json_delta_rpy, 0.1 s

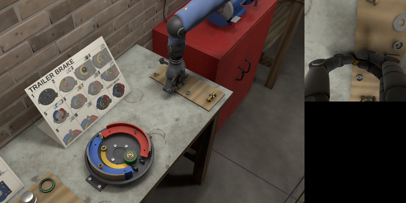R 755 -424 13, 0 0 -100, -37 -93 0, 6, tips 0 -15 158, 15 10 158, -15 16 160. Base. Camera 519 645 1140, 21 -63 -74, -95 -30 -1

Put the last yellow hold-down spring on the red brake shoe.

{"arm": {"position": {"x": 1.0, "y": 4.6, "z": 8.6}, "rotation": {"roll": -0.7, "pitch": -1.0, "yaw": 0.5}, "grip": 0.00}}
